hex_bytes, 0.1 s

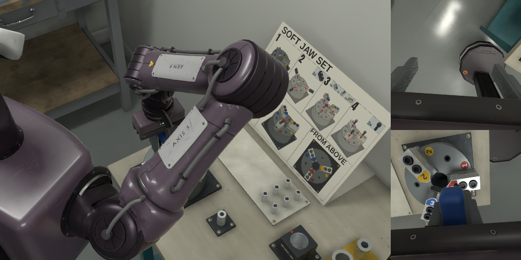R -73 919 700, 0 100 0, -88 0 -47, 19. L -379 759 1022, 0 100 0, 86 0 -51, 110. Base. Camera 1973, 1 78 63, 100 -1 0

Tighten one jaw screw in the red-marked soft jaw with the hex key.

7DE81E8017F77F9564FFC7FE7FA801800800800000800800800
